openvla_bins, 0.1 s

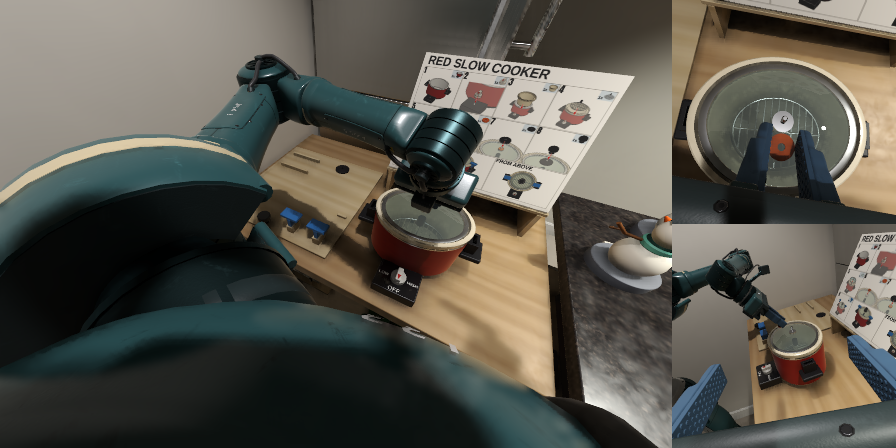R 485 26 192, -75 -36 55, 65 -57 51, 110. L 183 -48 444, 31 18 93, 83 42 -36, 22. Base. Head 50 49. Camera 503, 0 -66 -75

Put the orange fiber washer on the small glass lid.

128 128 128 128 128 128 255 128 128 128 128 128 128 24 128 128 128 128 128
